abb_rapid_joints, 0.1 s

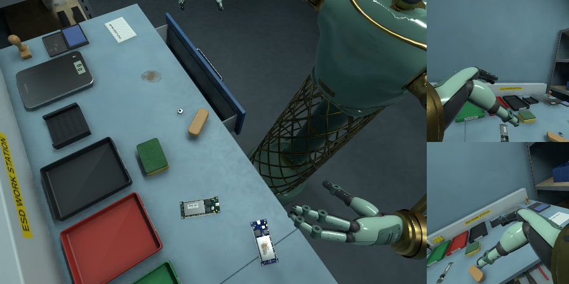R joints 122 135 80 132 -76 -45 56, 321 -326 254, 57 74 -36, 78 -62 -2, 81, tips 13 -10 103, 18 89 104, 3 90 105. L joints 158 33 -25 115 -92 65 83, 418 197 279, 23 -87 -43, -91 -5 -40, 81, tips 13 10 103, 18 -89 104, 3 -89 105. Torso joints 727. Camera 602 177 645, -24 -36 -90, -85 52 2
T_ROB_R: MoveAbsJ [122.1,135.3,80.4,131.7,-75.9,-45.4,56.4], vmax, fine, tool0;
T_ROB_R: g_MoveTo 80.6;
T_ROB_R: Set_thumb [12.6,-10.3,103.3];
T_ROB_R: Set_index [17.8,89.0,104.3];
T_ROB_R: Set_middle [3.4,89.6,105.3];
T_ROB_L: MoveAbsJ [157.8,32.8,-24.9,114.8,-91.8,65.0,83.4], vmax, fine, tool0;
T_ROB_L: g_MoveTo 80.6;
T_ROB_L: Set_thumb [12.7,10.2,103.3];
T_ROB_L: Set_index [17.8,-89.0,104.3];
T_ROB_L: Set_middle [3.4,-89.4,105.3];
Set_torso [726.8];

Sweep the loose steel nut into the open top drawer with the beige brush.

T_ROB_R: MoveAbsJ [122.1,135.3,80.3,131.7,-76.0,-45.3,56.5], vmax, fine, tool0;
T_ROB_R: Set_thumb [12.6,-9.3,103.3];
T_ROB_R: Set_index [17.9,88.0,104.3];
T_ROB_R: Set_middle [3.4,88.6,105.3];
T_ROB_L: MoveAbsJ [157.8,32.7,-24.9,114.7,-91.9,65.0,83.5], vmax, fine, tool0;
